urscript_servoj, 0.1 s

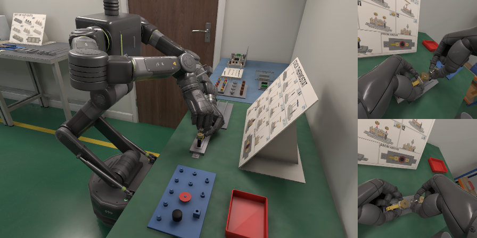R joints 95 55 -99 111 51 -87 100, 510 -298 71, 0 1 -100, 77 -64 0, 5, tips 14 33 125, 16 61 126, 6 45 67, -10 41 60, -21 41 54. L joints 67 -1 -84 61 91 -16 42, 513 -265 34, -32 -82 -47, -93 36 0, 5, tips 15 -33 124, 16 -62 125, 7 -44 66, -10 -42 58, -22 -41 53. Torso joints 252. Base. Camera 628 -962 491, -25 83 -50, 95 30 1
servoj([1.6667, 0.9626, -1.7289, 1.9417, 0.8880, -1.5167, 1.7435]) # right
rq_move(242) # right
set_thumb([0.014, 0.033, 0.125]) # right
set_index([0.016, 0.061, 0.126]) # right
set_middle([0.006, 0.045, 0.067]) # right
set_ring([-0.010, 0.041, 0.060]) # right
set_little([-0.021, 0.041, 0.054]) # right
servoj([1.1728, -0.0175, -1.4632, 1.0650, 1.5883, -0.2846, 0.7334]) # left
rq_move(241) # left
set_thumb([0.015, -0.033, 0.124]) # left
set_index([0.016, -0.062, 0.125]) # left
set_middle([0.007, -0.044, 0.066]) # left
set_ring([-0.010, -0.042, 0.058]) # left
set_little([-0.022, -0.041, 0.053]) # left
set_torso([0.252])
set_base([0.000, 0.000, 0.0000])

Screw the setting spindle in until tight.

servoj([1.6560, 0.8920, -1.7157, 1.8942, 0.9208, -1.6646, 1.9257]) # right
rq_move(244) # right
set_middle([0.006, 0.045, 0.068]) # right
set_ring([-0.009, 0.040, 0.060]) # right
set_little([-0.021, 0.040, 0.054]) # right
servoj([1.1748, -0.0173, -1.4639, 1.0666, 1.5876, -0.2860, 0.7352]) # left
rq_move(255) # left
set_thumb([0.016, -0.039, 0.123]) # left
set_index([0.016, -0.058, 0.124]) # left
set_little([-0.021, -0.041, 0.053]) # left
set_base([0.000, 0.000, -0.0001])
